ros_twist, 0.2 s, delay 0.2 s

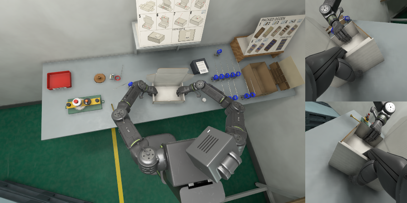R 481 -160 18, -12 11 -99, 18 98 9, 25, tips 12 20 104, 18 58 105, 3 58 105, -10 59 102, -25 61 92. L 510 76 22, -12 -11 -99, 4 99 -11, 6, tips 14 -30 103, 17 -46 105, 3 -50 104, -10 -51 101, -23 -52 91. Base. Camera 142 246 1133, 27 -14 -95, -16 -98 9

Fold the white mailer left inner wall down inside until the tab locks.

right_twist: {linear: {x: 0.000, y: 0.000, z: 0.000}, angular: {x: 0.00, y: 0.00, z: 0.00}}
right_gripper: {position: 0.025}
right_thumb: {thumb_x: 0.000, thumb_y: 0.000, thumb_z: 0.000}
right_index: {index_x: 0.000, index_y: 0.000, index_z: 0.000}
right_middle: {middle_x: 0.000, middle_y: 0.000, middle_z: 0.000}
right_ring: {ring_x: 0.000, ring_y: 0.000, ring_z: 0.000}
right_little: {little_x: 0.000, little_y: 0.000, little_z: 0.000}
left_twist: {linear: {x: 0.000, y: 0.000, z: 0.000}, angular: {x: 0.00, y: 0.00, z: 0.00}}
left_gripper: {position: 0.000}
left_thumb: {thumb_x: 0.000, thumb_y: 0.000, thumb_z: 0.000}
left_index: {index_x: 0.000, index_y: 0.000, index_z: 0.000}
left_middle: {middle_x: 0.000, middle_y: 0.000, middle_z: 0.000}
left_ring: {ring_x: 0.000, ring_y: 0.000, ring_z: 0.000}
left_little: {little_x: 0.000, little_y: 0.000, little_z: 0.000}
cmd_vel: {linear: {x: 0.000, y: 0.000}, angular: {z: 0.00}}
